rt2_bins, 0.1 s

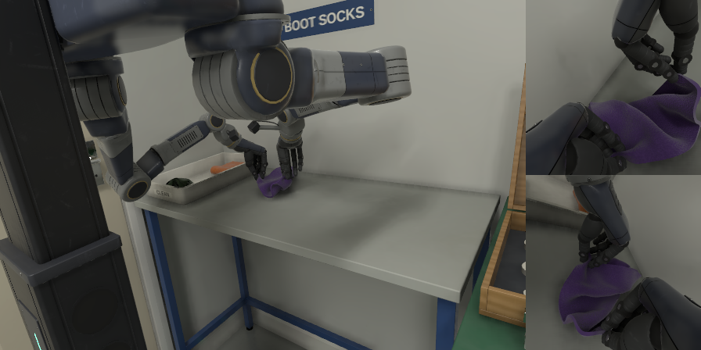R 547 101 73, 0 0 -100, 70 71 0, 0, tips 14 39 125, 21 49 125, 4 48 125, -13 47 121, -28 49 109. L 565 232 49, 6 -3 -100, -90 43 -7, 0, tips 15 -37 125, 22 -53 126, 3 -52 126, -13 -47 122, -28 -49 109. Base. Camera -247 -522 384, 71 64 -29, 64 -76 -11

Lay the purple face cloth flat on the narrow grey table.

0 128 128 128 128 128 128 255 128 128 128 128 128 128 128 128 128 128 128 128 128 128 128 128 129 133 128 128 128 255 128 128 128 128 128 128 128 128 128 128 128 128 128 128 128 128 128 128
